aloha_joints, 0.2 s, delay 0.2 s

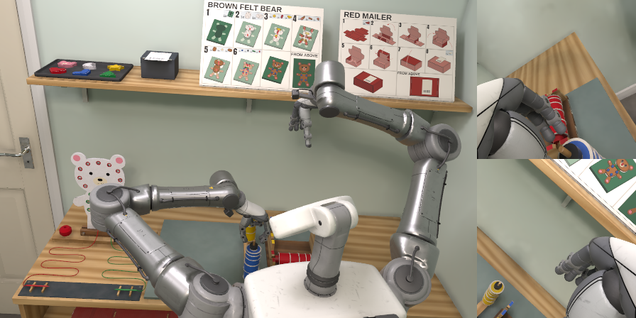R joints 123 59 -62 108 99 -102 78, 533 -90 582, 0 0 -100, 100 0 0, 104, tips 9 -10 133, 25 112 135, 6 113 135, -11 113 131. L joints 86 59 -72 127 101 -49 -5, 506 26 216, 0 -2 -100, -1 100 -2, 39, tips 14 -23 135, 26 -78 136, 7 -78 136, -11 -44 71. Torso joints 652. Base. Camera -527 322 1058, 87 -19 -46, -18 -98 7
[1.494, 1.029, -1.249, 2.217, 1.766, -0.861, -0.087, 0.38, 0.014, -0.023, 0.135, 0.026, -0.078, 0.136, 0.007, -0.078, 0.136, -0.011, -0.044, 0.071, 2.148, 1.030, -1.082, 1.879, 1.736, -1.781, 1.361, 1.00, 0.009, -0.010, 0.133, 0.025, 0.112, 0.135, 0.006, 0.113, 0.135, -0.011, 0.113, 0.131, 0.652, 0.000, 0.000, 0.000]

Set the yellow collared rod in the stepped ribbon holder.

[1.499, 1.055, -1.230, 2.145, 1.848, -0.827, 0.007, 0.55, 0.013, -0.013, 0.135, 0.026, -0.089, 0.136, 0.007, -0.089, 0.136, -0.011, -0.044, 0.071, 2.147, 1.029, -1.082, 1.878, 1.735, -1.781, 1.361, 1.00, 0.009, -0.010, 0.133, 0.025, 0.112, 0.135, 0.007, 0.113, 0.135, -0.011, 0.113, 0.131, 0.652, 0.000, 0.000, 0.000]
